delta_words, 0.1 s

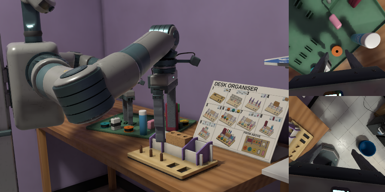R 50 297 971, 0 100 0, -29 0 -96, 128. L -105 488 1786, 0 100 0, 33 0 -94, 70. Base. Camera 1269, -1 20 98, 100 4 0

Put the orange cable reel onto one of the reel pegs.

R right 0 L down 8 tipaway 0 B500500500
